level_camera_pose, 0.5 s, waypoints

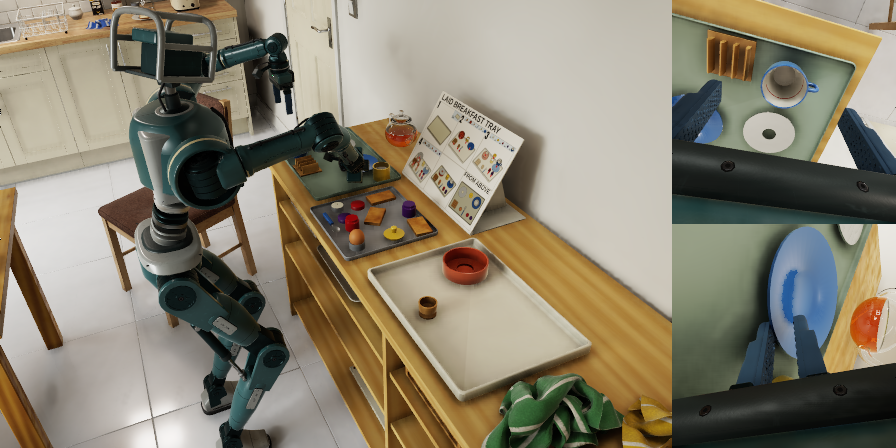R 14 949 1780, 10 60 79, 8 -80 60, 19. L -228 761 1928, 0 100 0, -40 0 92, 110. Base. Camera 976, -3 55 84, 100 6 0
R504737695510560579508420560019 L443690732500600500460500592110 B500500500

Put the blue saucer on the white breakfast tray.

R504738695510561579508421560014
